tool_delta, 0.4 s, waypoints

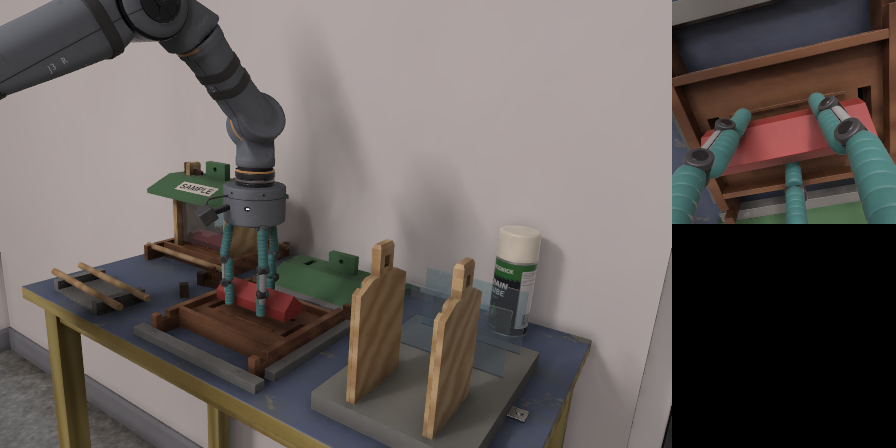R -125 350 800, -1 100 -1, -100 -1 8, 67. Base. Camera 385, 1 26 97, 100 -5 0

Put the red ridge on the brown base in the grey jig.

R496504512499499501490 B500500500
